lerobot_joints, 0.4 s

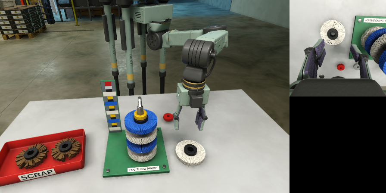R joints -8 102 87 74 79 96 143, 751 -297 153, 0 0 -100, -50 -87 0, 66. Torso joints 617. Base. Camera 1049 -675 563, -69 47 -54, 58 82 -3
{"j1.pos": -8.5, "j2.pos": 102.1, "j3.pos": 86.8, "j4.pos": 74.3, "j5.pos": 79.1, "j6.pos": 96.4, "j7.pos": 143.3, "grip.pos": 55, "t1.pos": 617.0, "forward.pos": 0.0, "left.pos": 0.0, "turn_left.pos": 0.0}

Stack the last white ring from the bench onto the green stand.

{"j1.pos": -11.0, "j2.pos": 96.7, "j3.pos": 90.7, "j4.pos": 76.8, "j5.pos": 83.4, "j6.pos": 90.9, "j7.pos": 144.3, "grip.pos": 55, "t1.pos": 617.1, "forward.pos": -0.1, "left.pos": 0.1, "turn_left.pos": 0.0}
